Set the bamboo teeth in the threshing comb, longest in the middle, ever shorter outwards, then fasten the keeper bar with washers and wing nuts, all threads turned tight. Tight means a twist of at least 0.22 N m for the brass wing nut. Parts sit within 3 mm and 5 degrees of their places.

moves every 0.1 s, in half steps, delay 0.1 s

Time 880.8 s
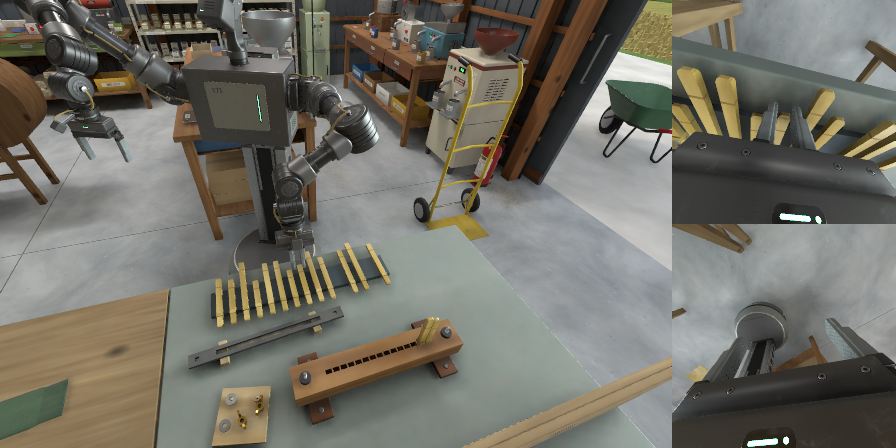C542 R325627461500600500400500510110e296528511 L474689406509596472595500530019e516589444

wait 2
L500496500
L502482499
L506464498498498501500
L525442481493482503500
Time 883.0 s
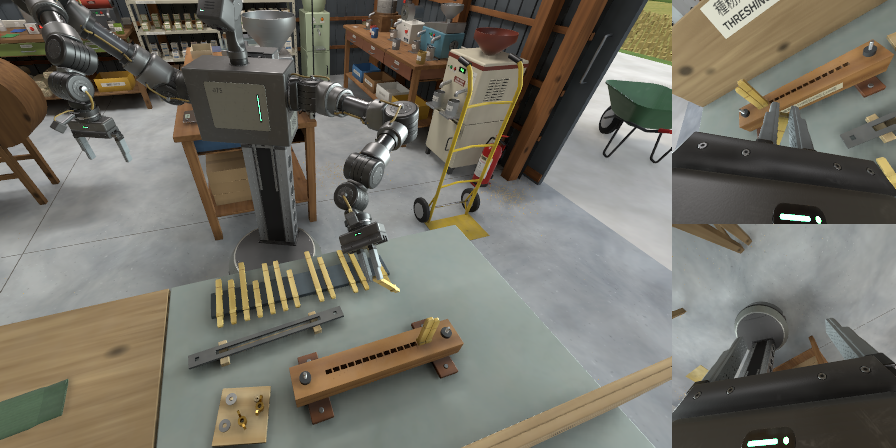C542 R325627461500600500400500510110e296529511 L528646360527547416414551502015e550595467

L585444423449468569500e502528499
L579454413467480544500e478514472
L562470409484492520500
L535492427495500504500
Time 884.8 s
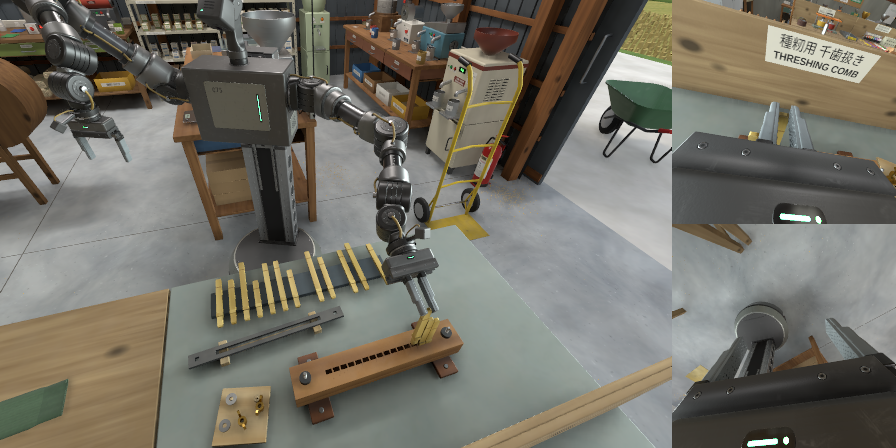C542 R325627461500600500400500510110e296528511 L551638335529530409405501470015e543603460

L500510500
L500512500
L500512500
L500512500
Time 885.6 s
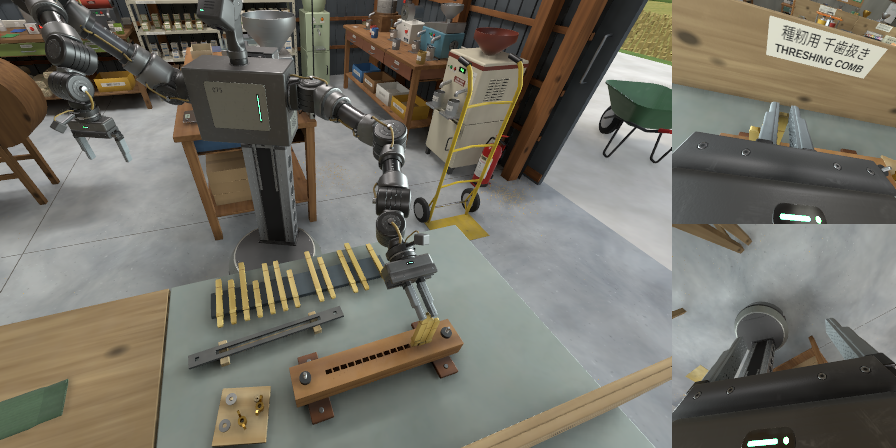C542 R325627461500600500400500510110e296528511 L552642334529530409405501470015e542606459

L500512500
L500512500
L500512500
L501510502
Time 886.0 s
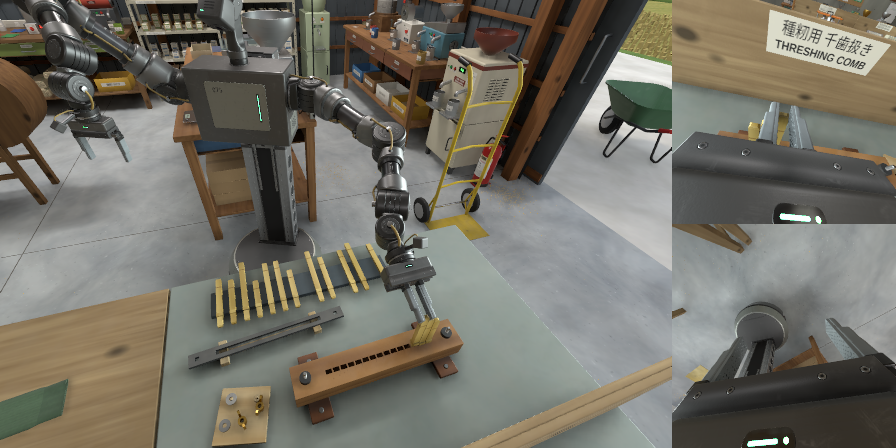C542 R325627461500600500400500510110e296528511 L551645334529530409405501470015e541607459

L501506502
hold
L500500500
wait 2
L500500500500500500511
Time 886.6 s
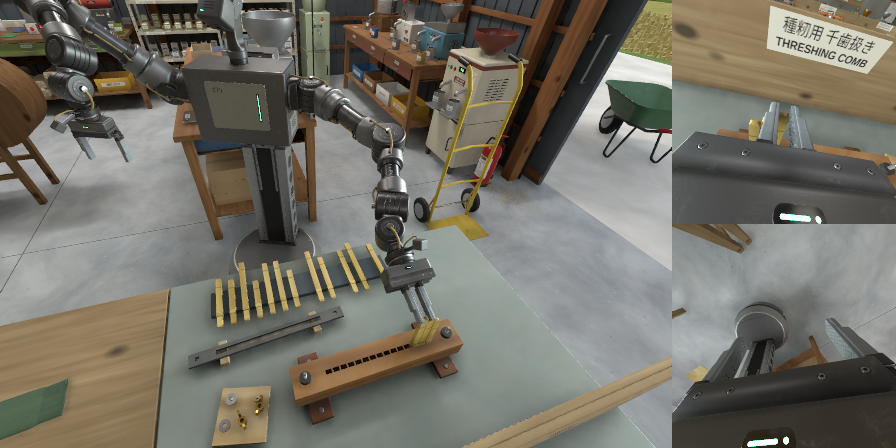C542 R325627461500600500400500510110e296528511 L551646335529530409405501470015e541608459

hold
hold
hold
L497498508
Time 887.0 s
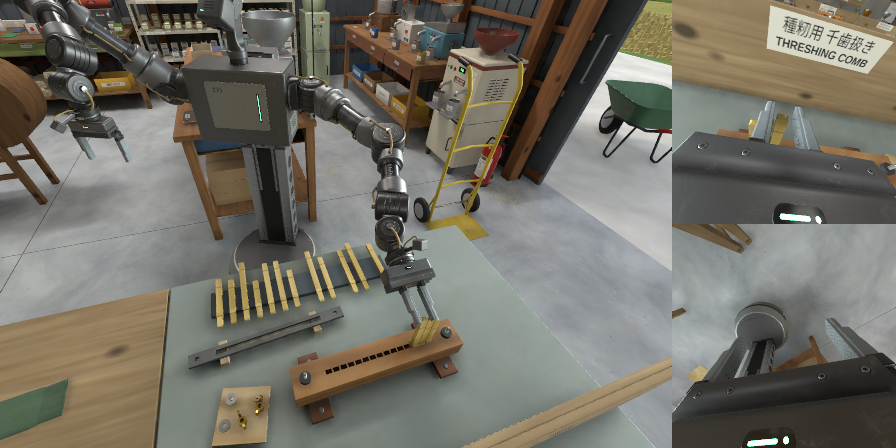C542 R325627461500600500400500510110e296528511 L552646334529530409405501470026e541608459

L492496523
L480500545504502494500e536480528
L461510568512508482500e544476538
L445522581526516463500
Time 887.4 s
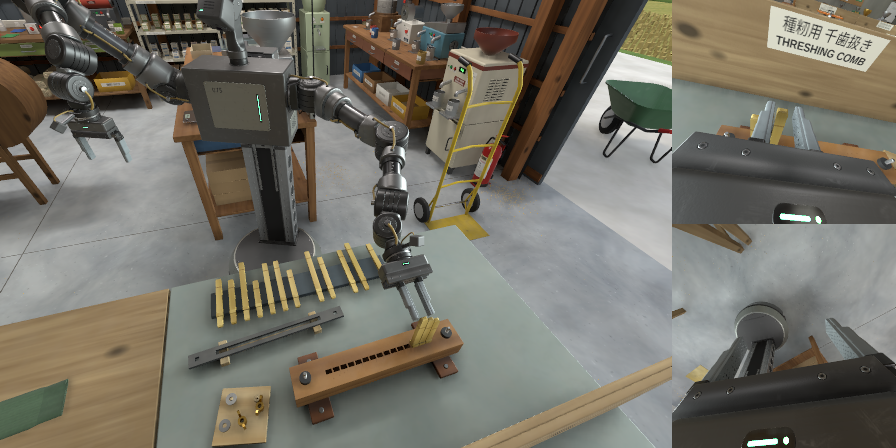C542 R325627461500600500400500510110e296528511 L550646339529530409405502470026e545606462

L437530583543528441500
L435532579553538426500
L438534576559546419500
L439534573560552421500e492452492
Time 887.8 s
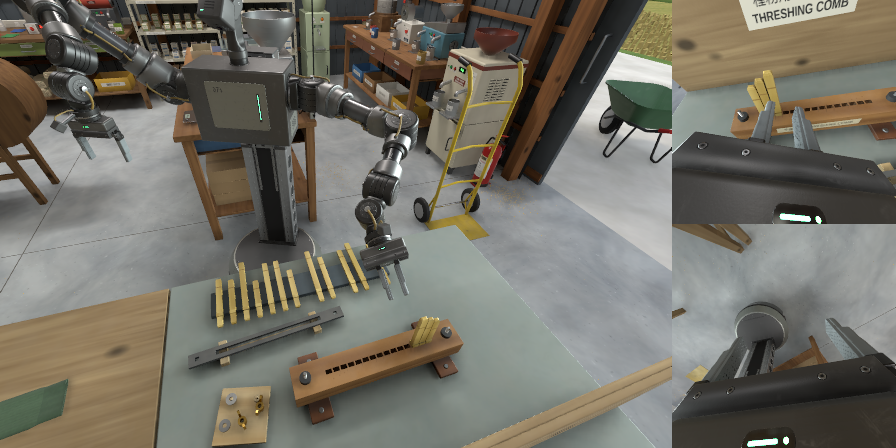C542 R325627461500600500400500510110e296528511 L538651354527542413409540491026e552600468

L439534573559556423500e484450487
L440534575557562429500
L440534575556566431500
L442532574555570434500
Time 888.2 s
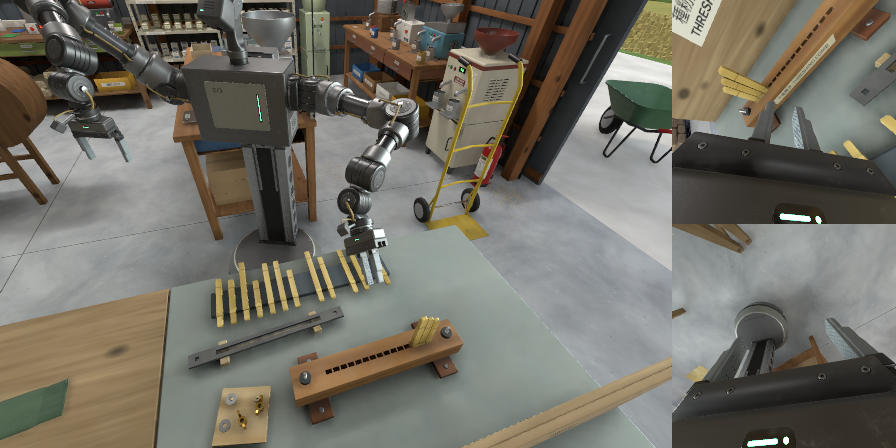C542 R325627461500600500400500510110e296528511 L527658369523561424447573542026e550592467

L439532573554574438500
L439534573553578441500e465460473
L439534573553582445500
L441534572551584451500
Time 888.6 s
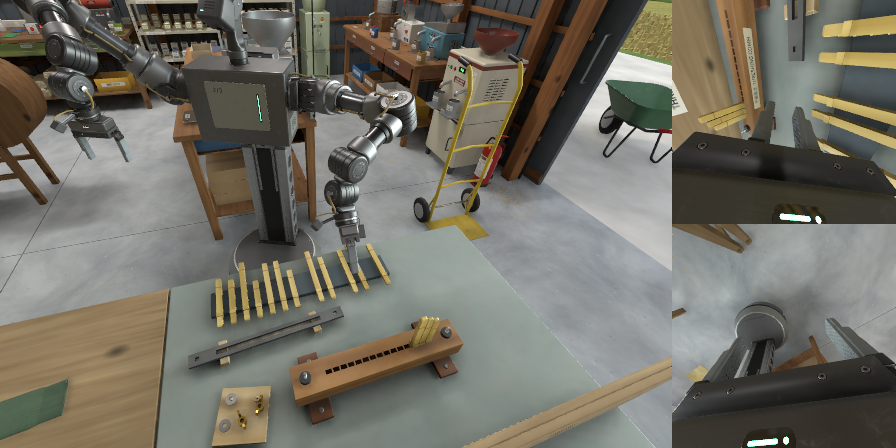C542 R325627461500600500400500510110e296528511 L515664383518577439508561579026e545585463

L440534575549588456500
L440534575547592461500
L438532576544594466500e474500480
L438538576539584473500
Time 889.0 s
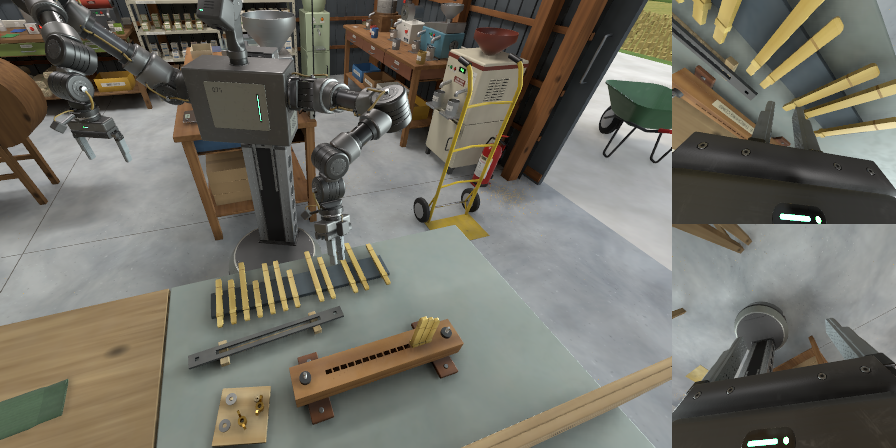C542 R325627461500600500400500510110e296528511 L503671398513589457569523569026e539581459

L438546576529566481500
L450546562518542490500
L469544539509520496500
L485530517
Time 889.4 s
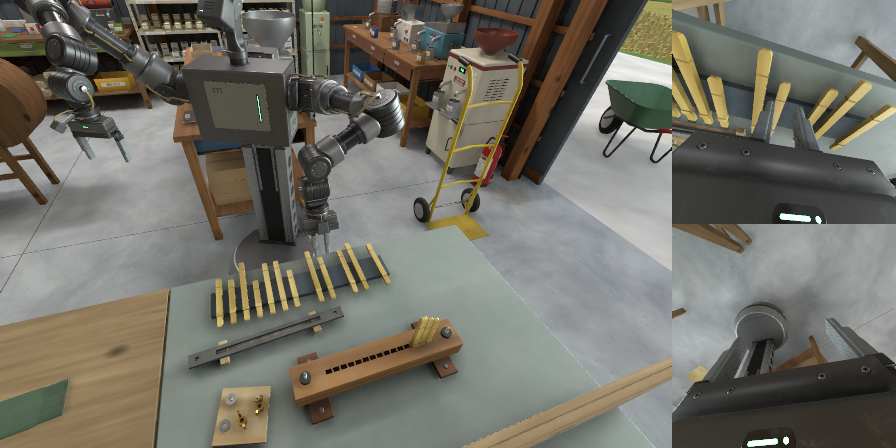C542 R325627461500600500400500510110e296529511 L492679412509595471595501532026e534583454

L496516506
hold
hold
hold
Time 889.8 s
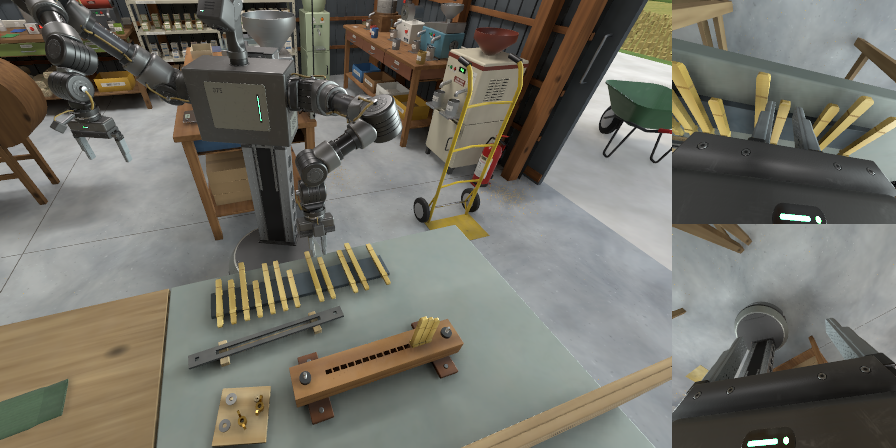C542 R325627461500600500400500510110e296529511 L490683414509596472596500529026e532585453

L500520500
L502536499
L503536501
L502520499498500501474
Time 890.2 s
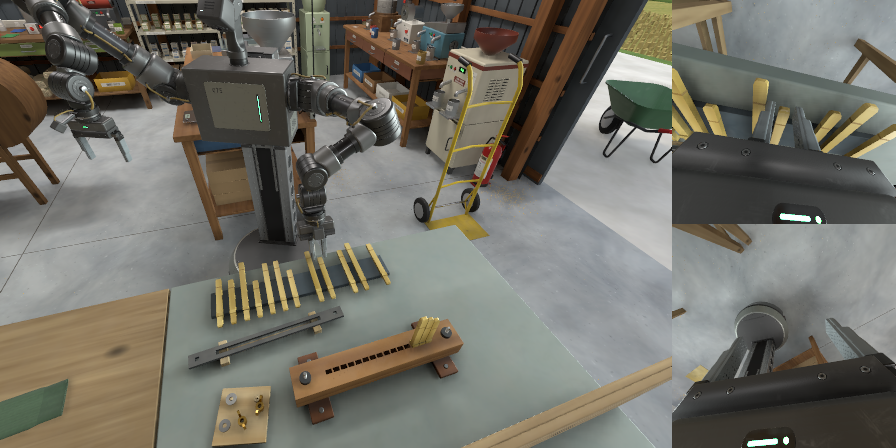C542 R325627461500600500400500510110e296529511 L490687414509596472596500530026e532588452

L500508500
hold
hold
L500498500
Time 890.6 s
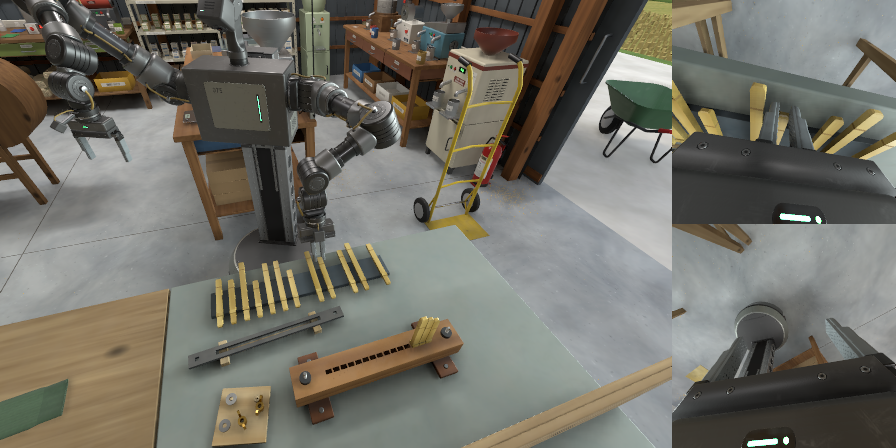C542 R325627461500600500400500510110e296529511 L490689414509595471596500530015e532590452

L500484500
L503464497500496500500
L517440478493480505500
L533424454484460509500e522460521
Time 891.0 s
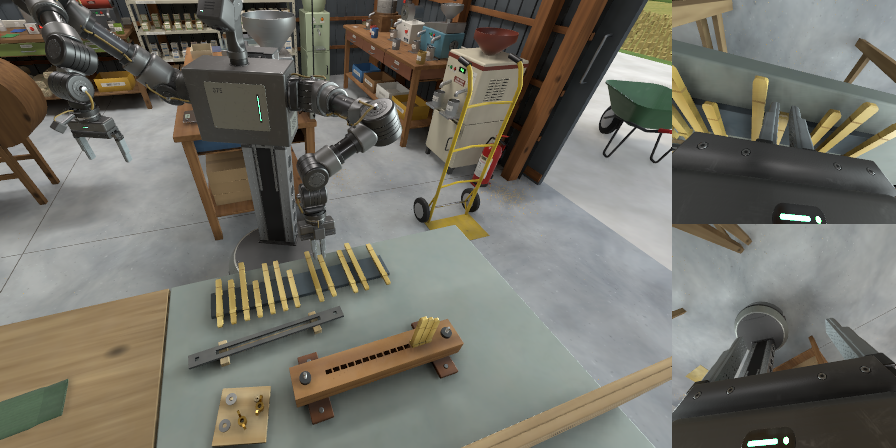C542 R325627461500600500400500510110e296529511 L491684414509595471595501531015e533588453

L548426434471434519500e528468525
L555438425461414527500e530486524
L557448424456406534500e532498525
L559448423452404540500e529506523
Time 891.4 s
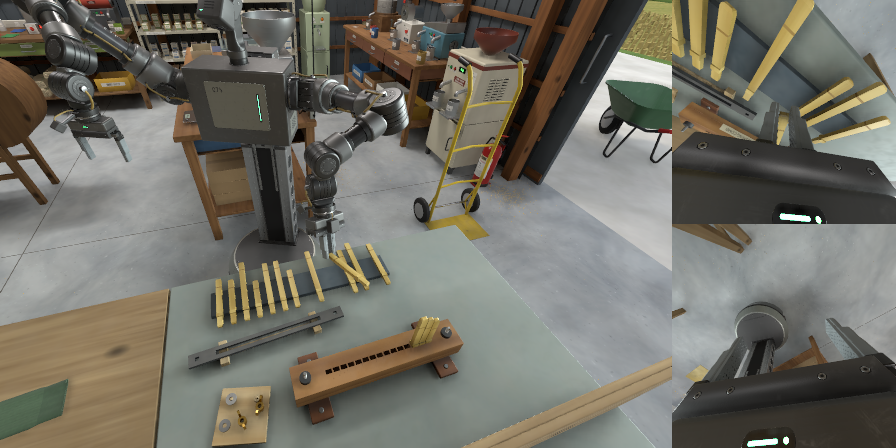C542 R325627461500600500400500510110e296528511 L500671401513590457569523569015e538582457

L555446425449408545500e529510523
L555446425450412551500e529512523
L555446425448416557500
L557446424445418560500
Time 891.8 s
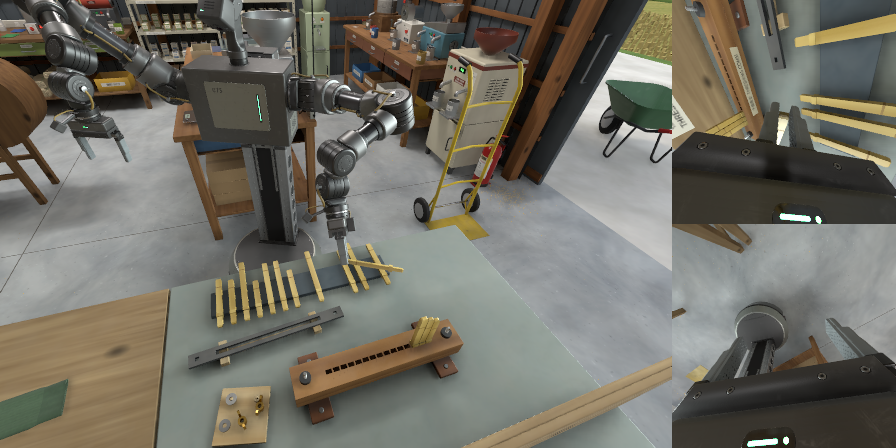C542 R325627461500600500400500510110e296528511 L511661386518577439506561579015e544584462

L558448426443422565500
L556448427444428569500
L553446426441434572500
L555444425440440575500e520528518
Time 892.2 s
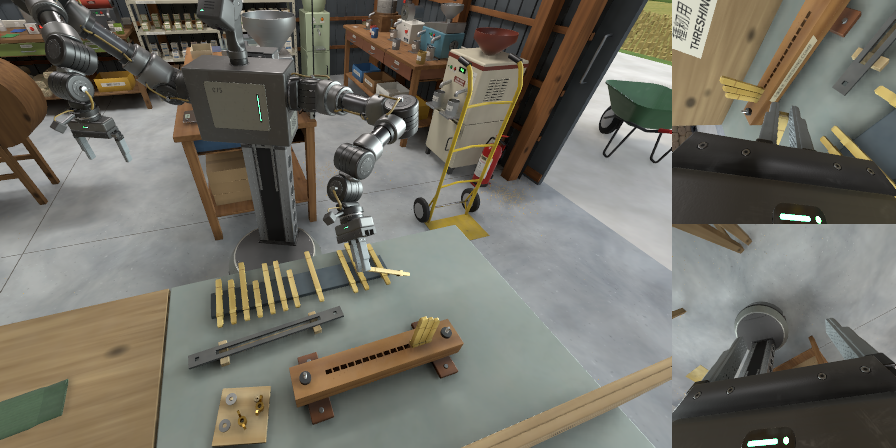C542 R325627461500600500400500510110e296528511 L522650371524560424441571538015e549589466

L556446427440446579500e518530518
L557444424439450582500e510534513
L560442421440458579500e504532500
L563440413446466573500
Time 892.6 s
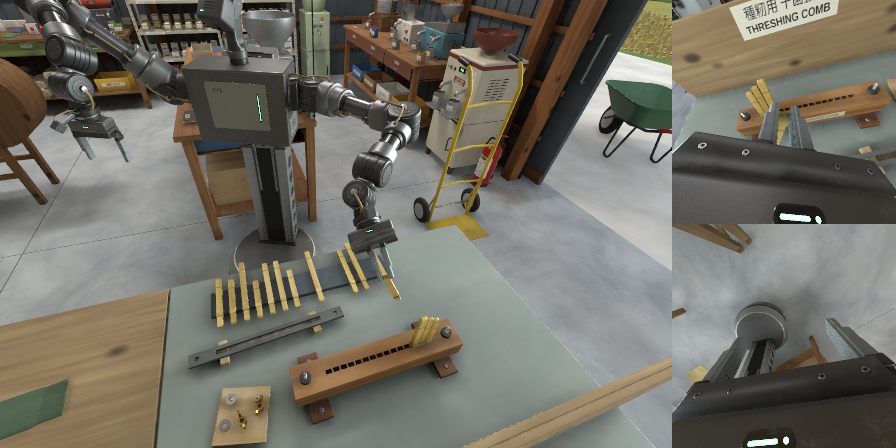C542 R325627461500600500400500510110e296528511 L534640356528541413407533486015e552595469

L558450404464480548500
L550466401481492523500
L530490422
L515510453
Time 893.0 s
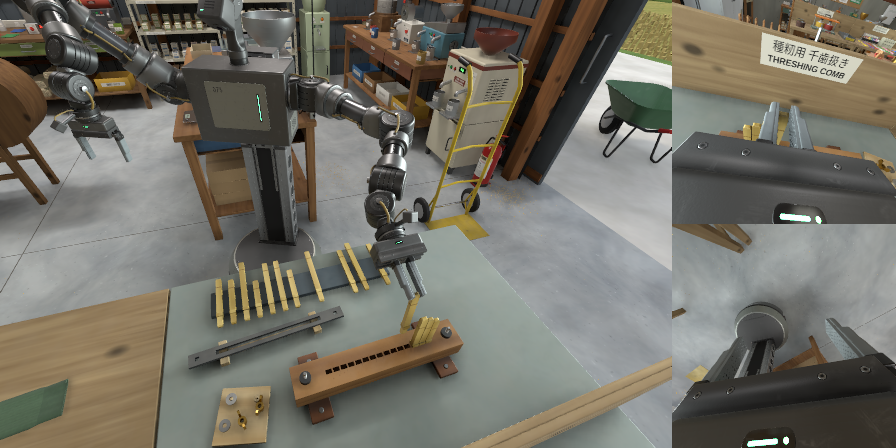C542 R325627461500600500400500510110e296528511 L546631338529529409405500470015e547599463

L502518480
L500516494
L498510501
L498504501
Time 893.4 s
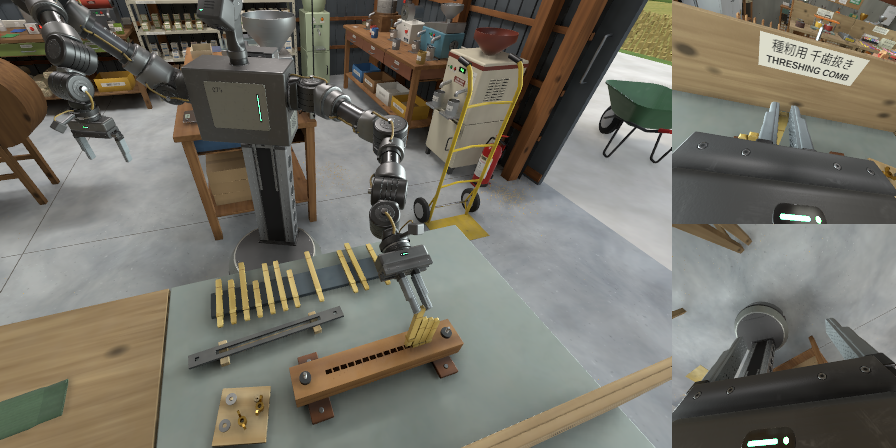C542 R325627461500600500400500510110e296528511 L547634334529529409405501470015e542602459

hold
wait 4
L500500500
L502502499
L503506501
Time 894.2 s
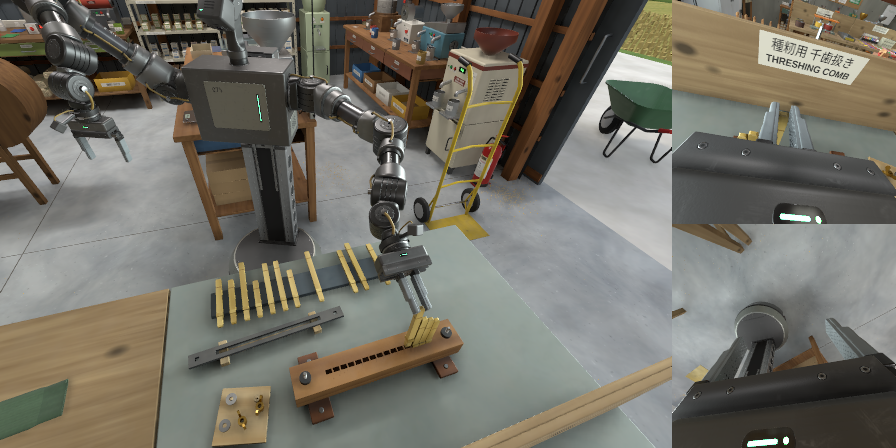C542 R325627461500600500400500510110e296528511 L546634334529529409404501470015e542602459

L503508501
L501510502
L500512500
L500512500
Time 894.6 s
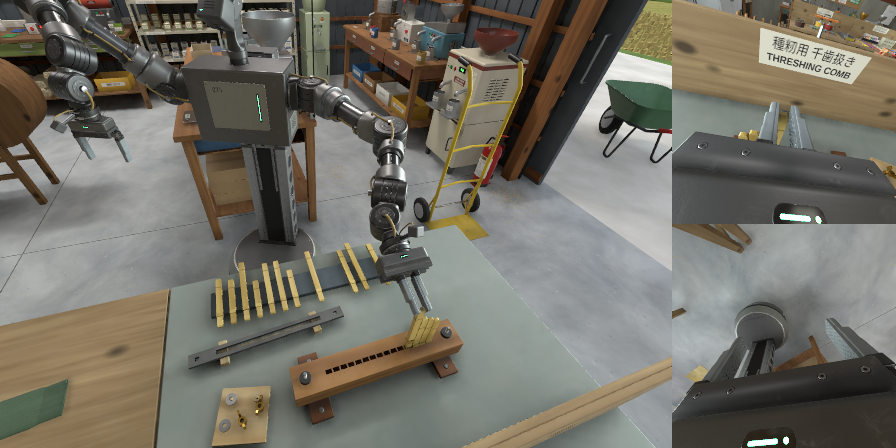C542 R325627461500600500400500510110e296528511 L547636334529529409405501470015e542603459

L500512500
L500512500
L498512501
L498512501e496498495
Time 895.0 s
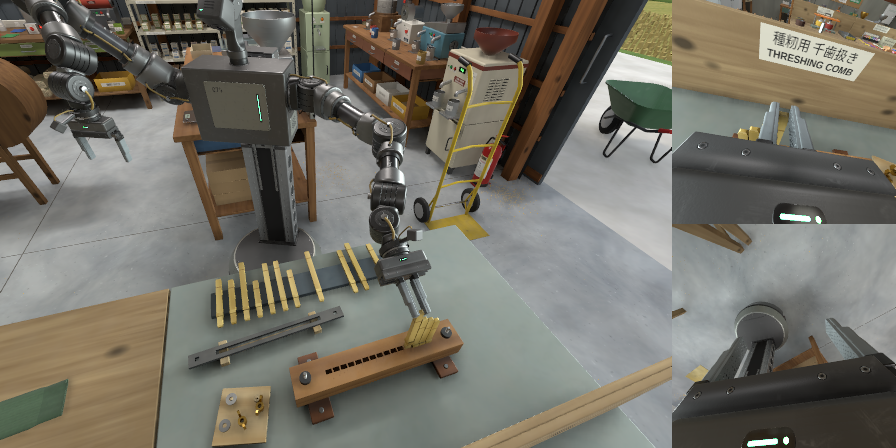C542 R325627461500600500400500510110e296528511 L547638334529529409405501470015e541604459

L498512501e496498495
L500512500
L500512500
L500512500
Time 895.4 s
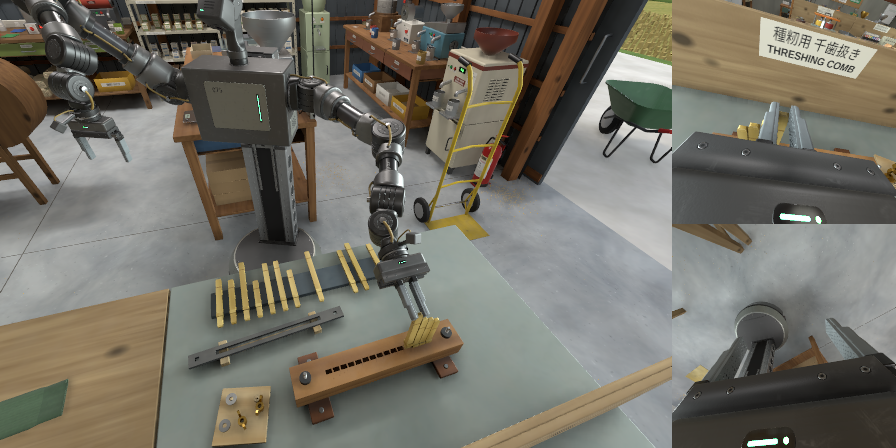C542 R325627461500600500400500510110e296528511 L547641334529529409405501470015e541604458

L500510500
L500506500
hold
hold
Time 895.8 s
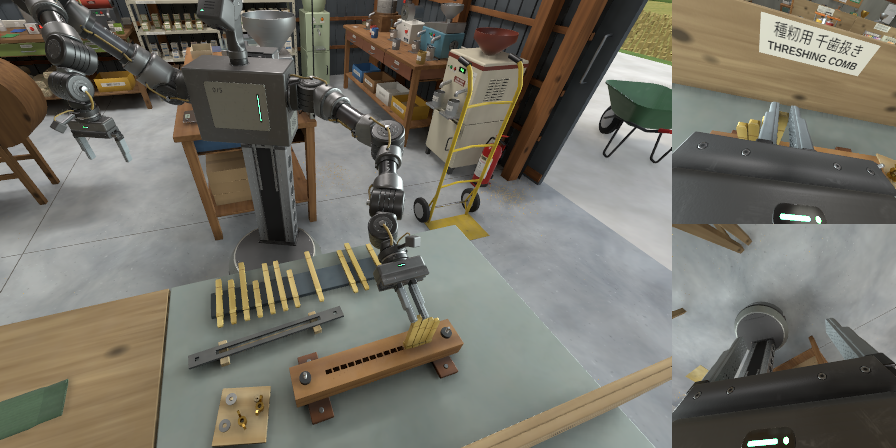C542 R325627461500600500400500510110e296528511 L547643334529529409404501470015e540605458

L500500500500500500511
hold
hold
hold
L499500503
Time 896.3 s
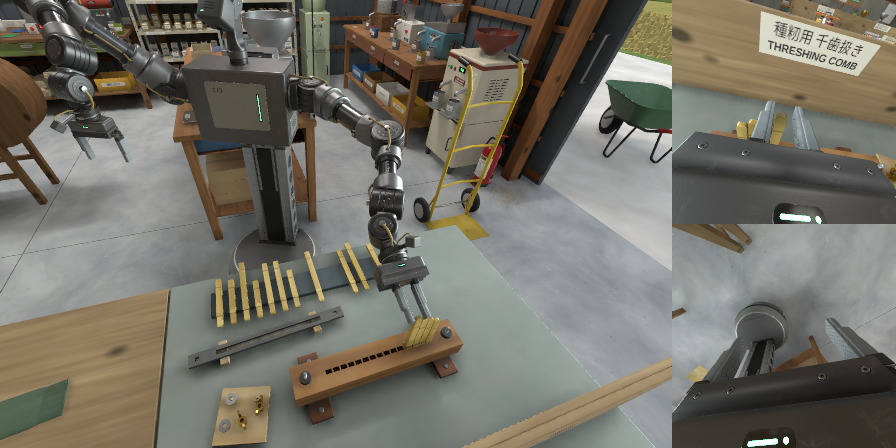C542 R325627461500600500400500510110e296528511 L547643333529529409404501470026e540605458

L495498515
L492500534501500497500
L485506563508504488500
L482518588520510474500
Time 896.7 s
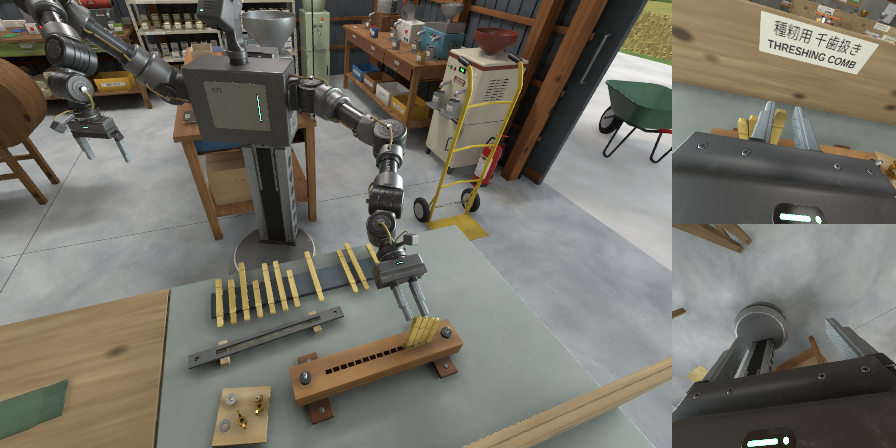C542 R325627461500600500400500510110e296528511 L546643336529529409405502470026e543605460

L483528598536522450500e557466554
L484532598549534432500e545458544
L485536593556542422500e530454535
L487538592560548421500
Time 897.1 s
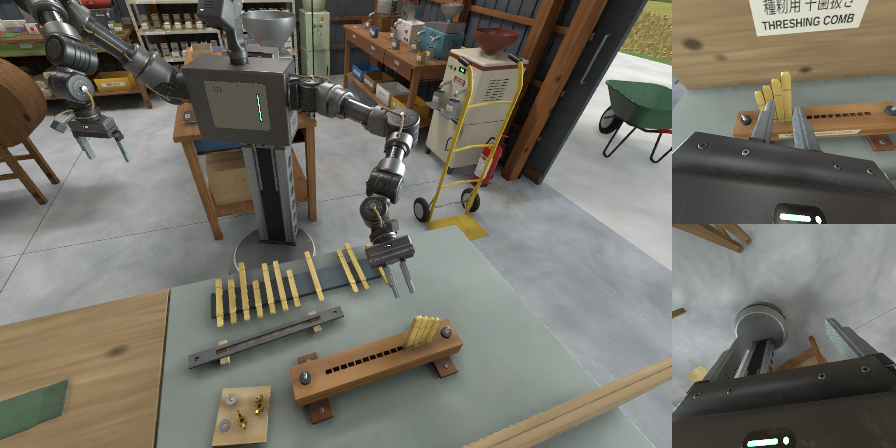C542 R325627462500600500400500510110e296528511 L543648354527540412407534487026e553600470

L488536590559554423500
L488536590558558426500
L487538592557564429500
L487538592557568433500
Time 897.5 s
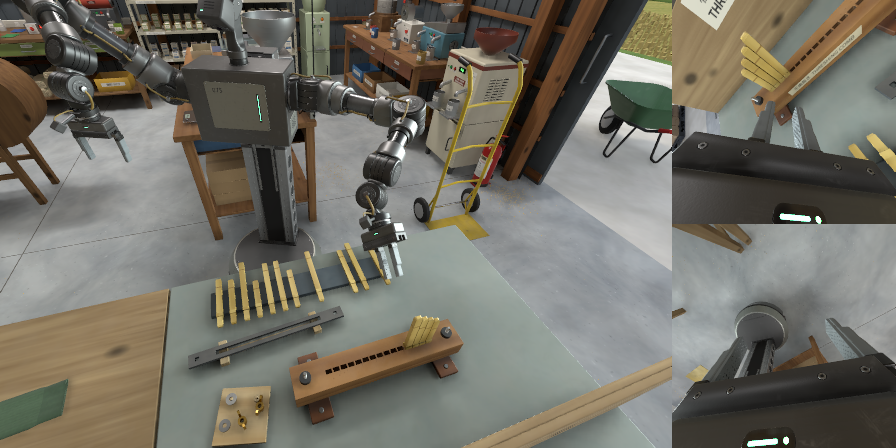C542 R325627461500600500400500510110e296528511 L540655372524559423440572536026e558593476

L486536590554572438500e510472518
L486536590553576441500e506472515
L487536592552580443500
L488536592550584449500
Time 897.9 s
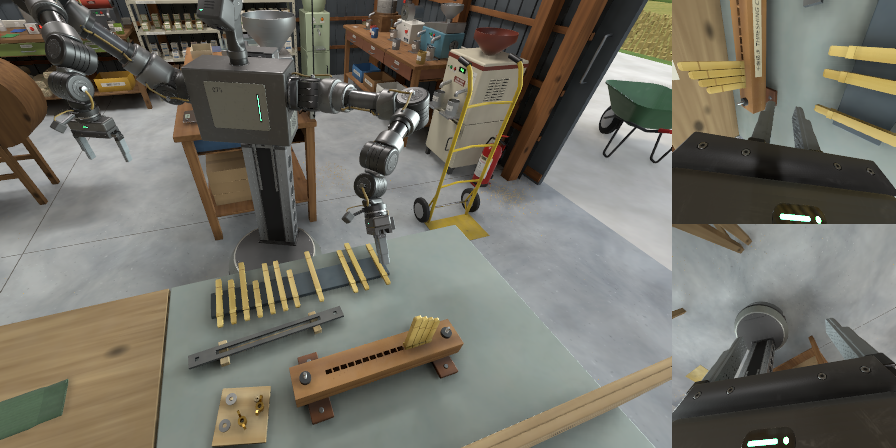C542 R325627461500600500400500510110e296528511 L537662390519575437500565576026e560588480

L488536590548586454500e512504519
L488536590548590458500
L487538592545592464500
L485538593543592469500
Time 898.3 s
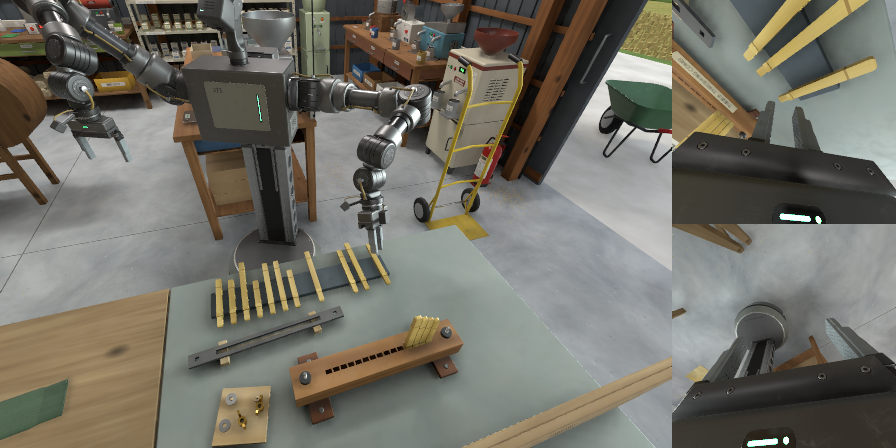C542 R325627461500600500400500510110e296528511 L534669408514588454562529573026e562588484

L485544593534576477500
L487550588524556486500
L492550564514530492500
L497540534
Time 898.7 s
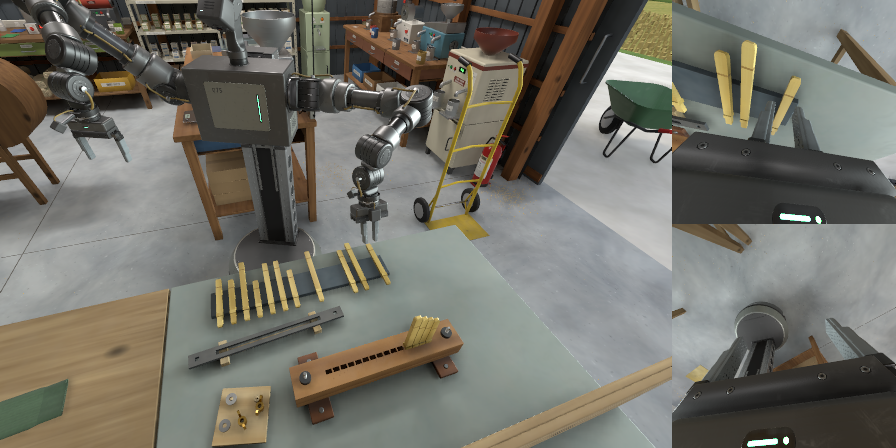C542 R325627461500600500400500510110e296529511 L531678426509595469594502534026e565590488

L498522512
hold
hold
L500500500
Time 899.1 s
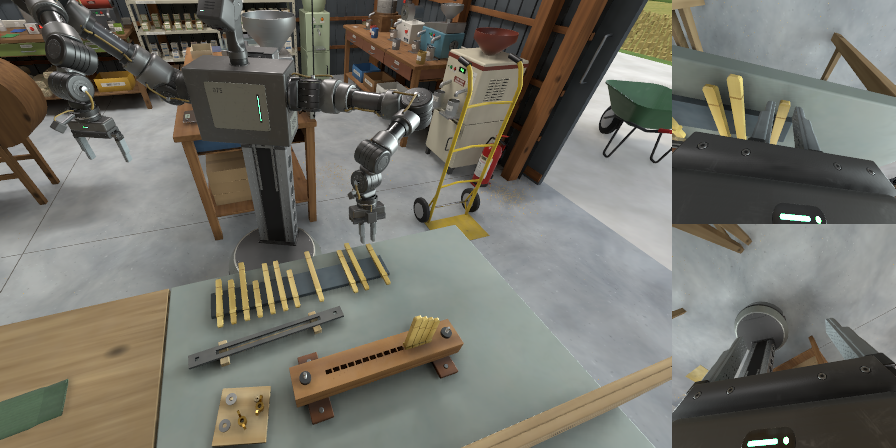C542 R325627461500600500400500510110e296528511 L531683430509595472595500530026e565592488

hold
L500510500
L500528500
L500536500
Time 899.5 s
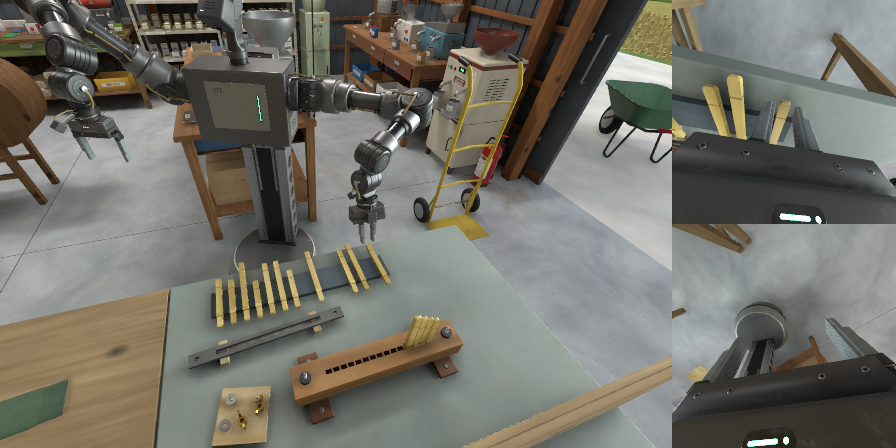C542 R325627461500600500400500510110e296528511 L531683430509595471595500530026e565592488

L500528500
L500514500500500500474
hold
hold
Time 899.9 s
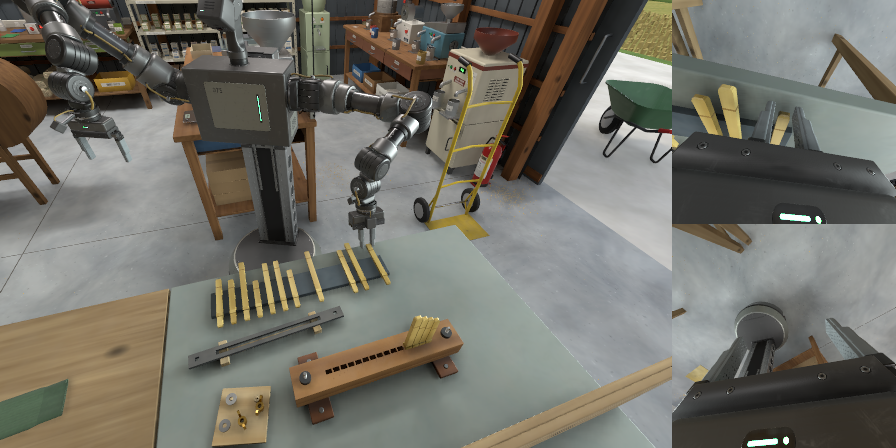C542 R325627461500600500400500510110e296528511 L531689430509595472595500530022e564594487

hold
L500490500
L500474500
L502452484495490504500
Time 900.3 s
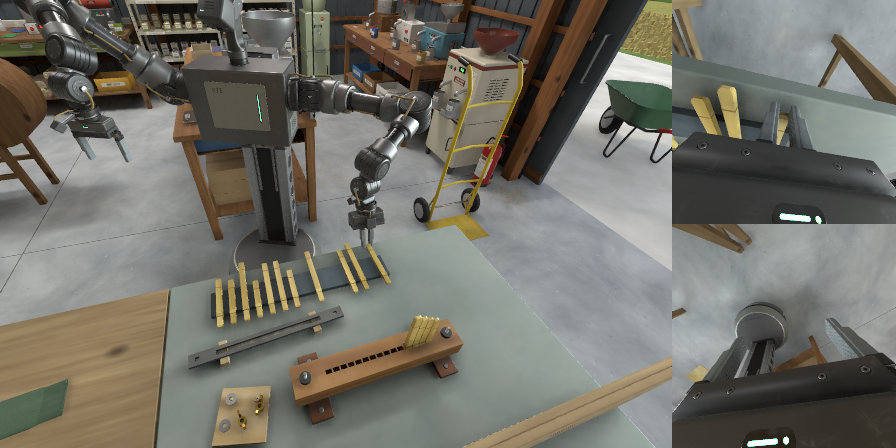C542 R325627461500600500400500510110e296529511 L531689430509596472595500530015e564594487

L503430455488472507500
L506422430478448514500
L506428411466422523500
L508440406458408530500
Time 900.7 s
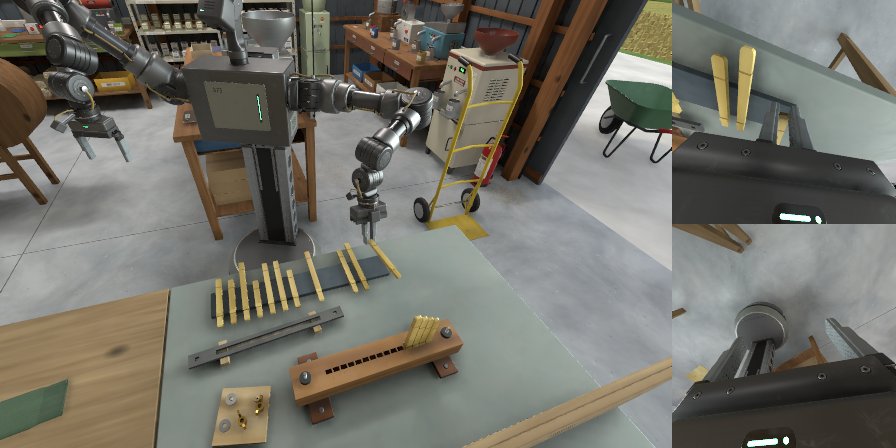C542 R325627462500600500400500510110e296528511 L532677423510594466588507546015e564591487

L509444403455404536500
L508444406451406542500
L509444407449408549500e490498480
L508442406447412555500e489496485
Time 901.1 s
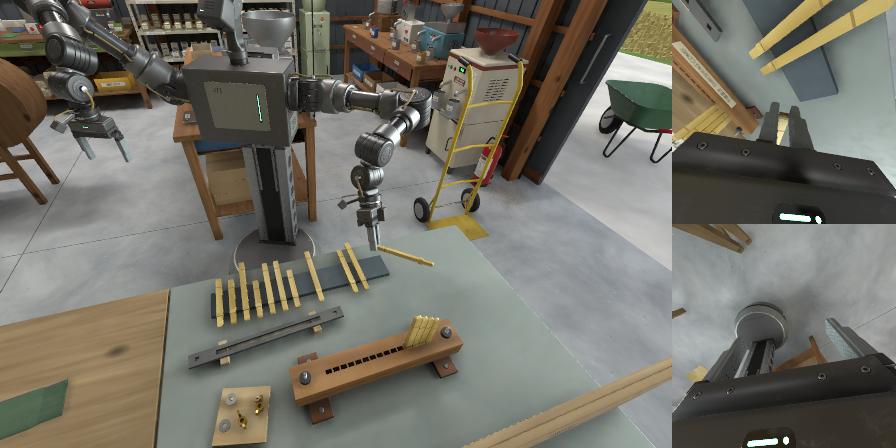C542 R325627461500600500400500510110e296528511 L533665404516584448540543581015e562590483

L508442406447416559500
L509444407444420563500
L507442408443426567500
L507442408441432572500
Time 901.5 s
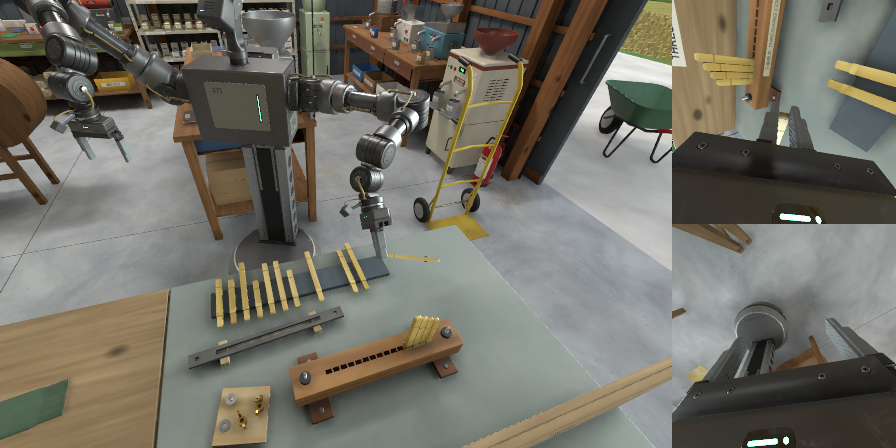C542 R325627461500600500400500510110e296529511 L535654385522569431471572563015e560590479

L509442407440436575500
L509444407439442577500e486518476
L509444407438446580500
L507440404441454581500
